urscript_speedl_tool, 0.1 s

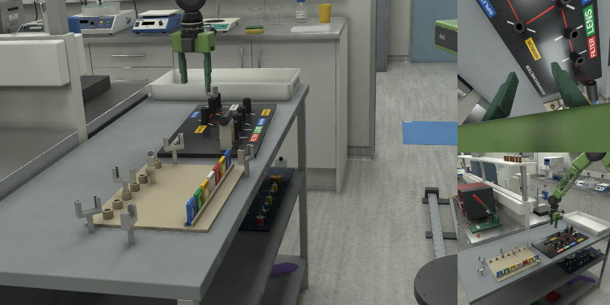R -113 389 1798, 0 100 1, 92 0 -39, 62. Base. Camera 546, -2 32 95, 100 6 0

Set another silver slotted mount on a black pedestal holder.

speedl(in_tool([-0.242, 0.032, 0.000, -0.02, -0.07, -0.73]), a=5)
rq_move(102)
set_base([0.000, 0.000, 0.00])
